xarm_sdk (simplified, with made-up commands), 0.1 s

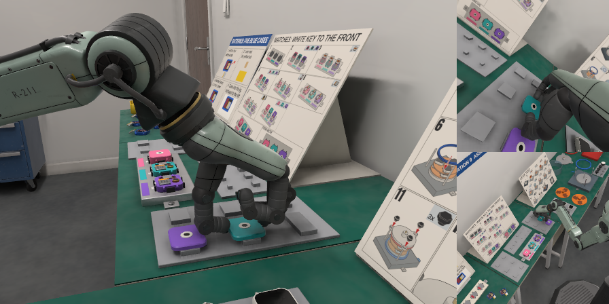R 672 -21 810, 0 0 -100, 93 37 0, 22, tips 23 27 129, 23 84 131, 8 52 86, -13 49 76. Camera 709 -461 1050, -12 95 -28, 99 12 -3
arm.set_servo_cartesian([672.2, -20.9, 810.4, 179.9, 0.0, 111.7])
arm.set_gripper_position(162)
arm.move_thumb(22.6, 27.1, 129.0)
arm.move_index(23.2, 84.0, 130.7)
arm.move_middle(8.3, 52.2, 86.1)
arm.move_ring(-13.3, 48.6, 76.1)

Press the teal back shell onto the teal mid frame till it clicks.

arm.set_servo_cartesian([671.4, -20.4, 814.8, 179.9, 0.0, 111.7])
arm.set_gripper_position(51)
arm.move_thumb(23.5, 43.0, 124.0)
arm.move_index(24.9, 68.1, 124.6)
arm.move_middle(8.3, 52.2, 82.0)
arm.move_ring(-13.3, 48.6, 74.0)
